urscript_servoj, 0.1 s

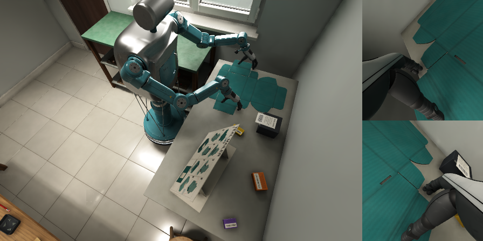R joints 59 -4 -60 67 14 -79 55, 576 38 802, -9 0 -100, 100 1 -9, 96, tips 15 -12 123, 21 106 124, 4 106 125. L joints 35 33 1 76 34 -73 -8, 571 448 803, -9 0 -100, -100 -2 9, 96, tips 15 12 123, 21 -106 124, 4 -106 125. Torso joints 272. Base. Camera 633 -723 1805, -27 44 -86, 90 44 -6
servoj([1.0318, -0.0614, -1.0413, 1.1658, 0.2515, -1.3807, 0.9673]) # right
rq_move(0) # right
set_thumb([0.015, -0.012, 0.123]) # right
set_index([0.021, 0.106, 0.124]) # right
set_middle([0.004, 0.106, 0.125]) # right
servoj([0.6146, 0.5837, 0.0159, 1.3332, 0.6012, -1.2801, -0.1337]) # left
rq_move(0) # left
set_thumb([0.015, 0.012, 0.123]) # left
set_index([0.021, -0.106, 0.124]) # left
set_middle([0.004, -0.106, 0.125]) # left
set_torso([0.272])
set_base([0.000, 0.000, 0.0000])

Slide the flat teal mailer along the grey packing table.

servoj([1.0381, -0.0541, -1.0693, 1.1556, 0.2697, -1.3609, 0.9859]) # right
servoj([0.6073, 0.5798, 0.0160, 1.3245, 0.5998, -1.2644, -0.1383]) # left
set_base([0.000, 0.000, 0.0001])
